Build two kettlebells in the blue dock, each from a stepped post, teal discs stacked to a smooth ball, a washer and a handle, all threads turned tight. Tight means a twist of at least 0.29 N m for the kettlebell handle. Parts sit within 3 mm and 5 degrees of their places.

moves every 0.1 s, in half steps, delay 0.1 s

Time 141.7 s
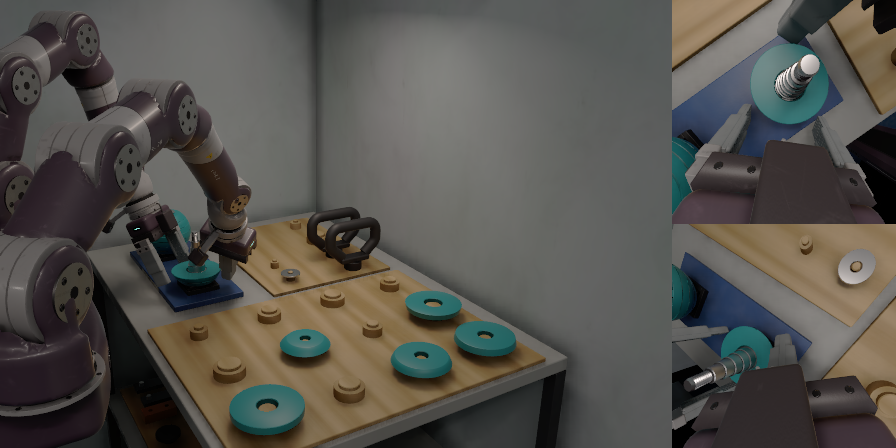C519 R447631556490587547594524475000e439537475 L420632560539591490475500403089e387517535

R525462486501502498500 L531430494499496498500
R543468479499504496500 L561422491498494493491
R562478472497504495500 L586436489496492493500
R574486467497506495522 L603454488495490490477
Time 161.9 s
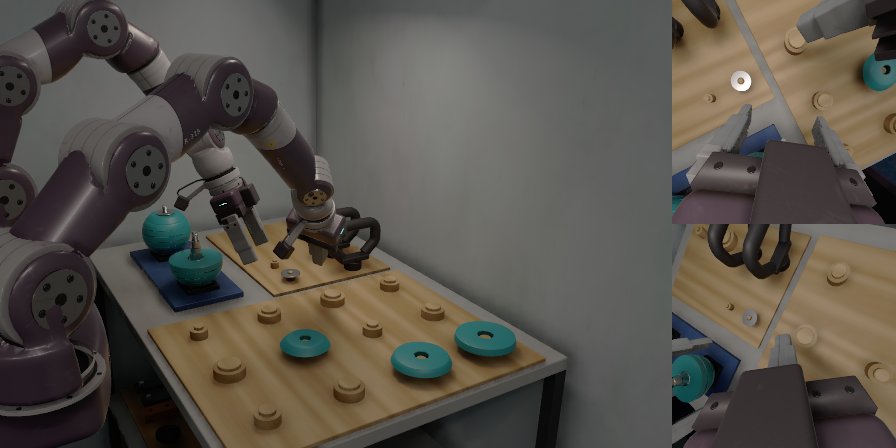C519 R497619541507581559590520461000e463531461 L468617546539592495489500401088e410515518

R597508466506510493500 L603510469501490498500
R599506468507512491500 L603510469501490496500
R599506468509512492500 L603510469501492496500
R599506466508512494500 L603512469499492498500
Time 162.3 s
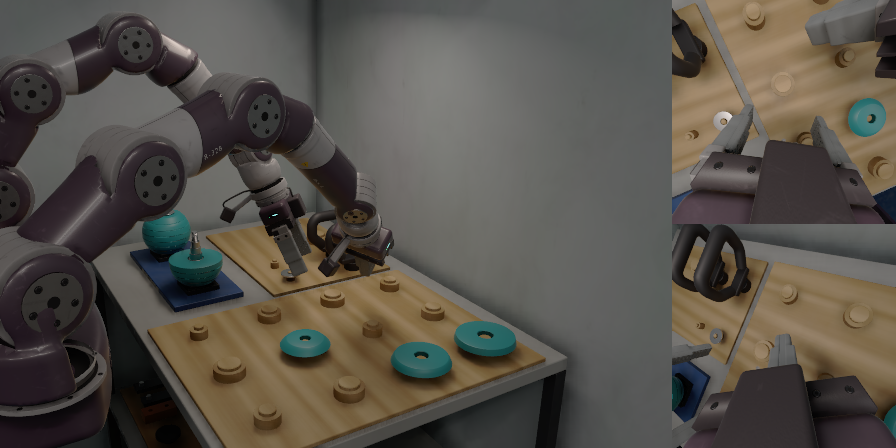C519 R516621535514578561588519456000e470535458 L487620541540592498496500400084e420519516

R597508466508512494500 L603514469499492498500
R597506467508512494500 L603514469501492498500
R597506467508512494500 L601514469501490498500
R596504469508510494500 L599516468501490498500
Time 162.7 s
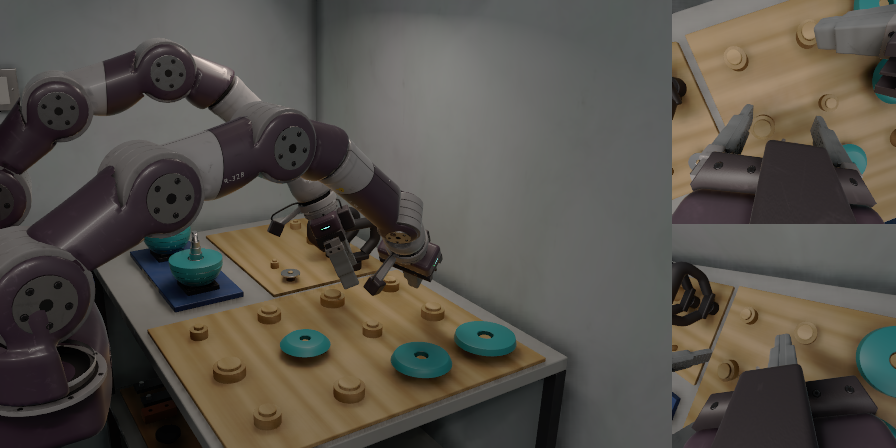C519 R538623528522573564585518450000e479544453 L509623535539592500502500400084e434530513

R592504470508510494500 L594516471501492498500
R574504475506510495500 L578514477501494496500
R551502481504508495500 L557510483501496496500
R524498490 L527504491
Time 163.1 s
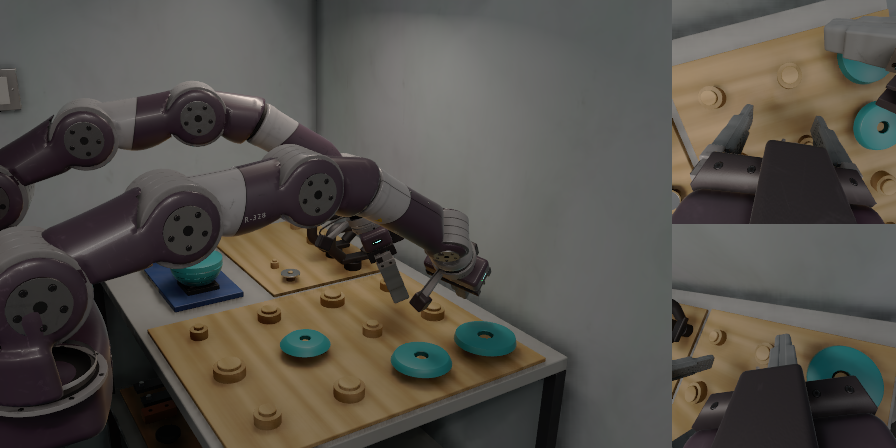C519 R557625522529570566582518445000e487556449 L529626529539592503508500400084e445545509

L507500498
hold
hold
hold
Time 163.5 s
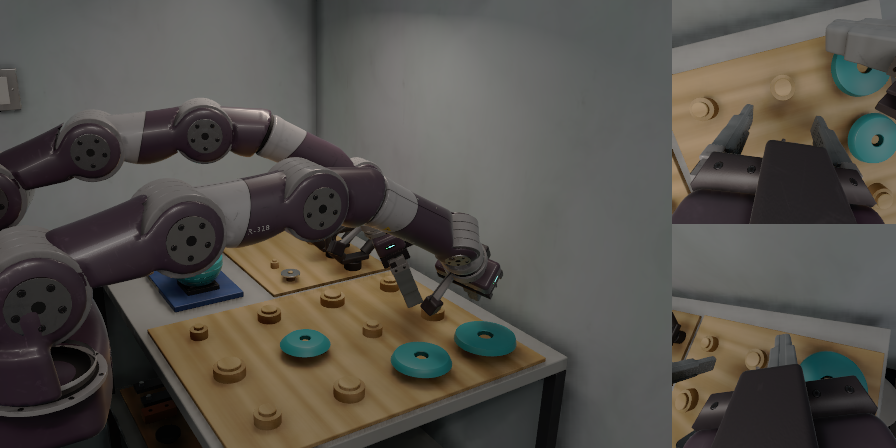C519 R561625521531569566581517444000e488559448 L533627528540592504509500400084e447550508

hold
hold
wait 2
L496498499 B500496500
B499484499
